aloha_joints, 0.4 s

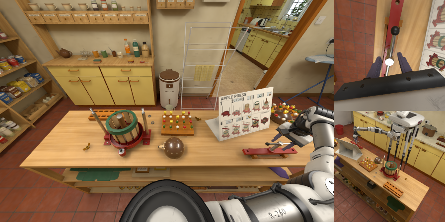R joints 86 89 -90 48 -90 89 -152, 560 -608 119, 0 0 -100, 91 41 0, 44. Torso joints 670. Base. Head 0 44. Camera 252 0 665, 72 0 -69, 0 -100 0
[1.504, 1.557, -1.567, 0.833, -1.579, 1.561, -2.660, 0.40, 0.670, 0.000, 0.000, 0.000, 0.000, 0.768]

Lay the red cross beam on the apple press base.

[1.505, 1.558, -1.567, 0.833, -1.579, 1.562, -2.660, 0.02, 0.670, 0.000, 0.000, 0.000, 0.000, 0.768]
